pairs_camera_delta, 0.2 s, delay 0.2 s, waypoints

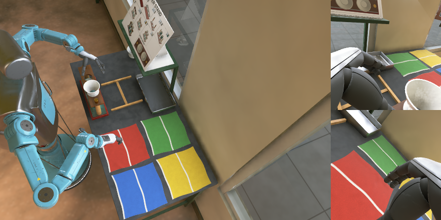R -301 189 1394, -11 49 86, 88 -35 31, 87, tips 15 -4 124, 21 97 126, 4 97 125. L -433 -222 1541, 11 98 17, -98 14 -15, 96, tips 15 13 123, 21 -106 124, 4 -106 125. Base. Camera 1500, 10 -50 -86

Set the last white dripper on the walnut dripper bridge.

R: position x=+1 y=+0 z=+0 rotation rx=+0.0 ry=-0.1 rz=-0.3 grip=+1 thumb thumb_x=+0 thumb_y=+0 thumb_z=+0 index index_x=+0 index_y=+1 index_z=+0 middle middle_x=+0 middle_y=+0 middle_z=+0 | L: position x=+18 y=-60 z=+36 rotation rx=+1.3 ry=-7.8 rz=-11.4 thumb thumb_x=+0 thumb_y=+0 thumb_z=+0 index index_x=+0 index_y=-1 index_z=+0 middle middle_x=+0 middle_y=+0 middle_z=+0 | base forward=+0 left=+0 turn_left=+0.0
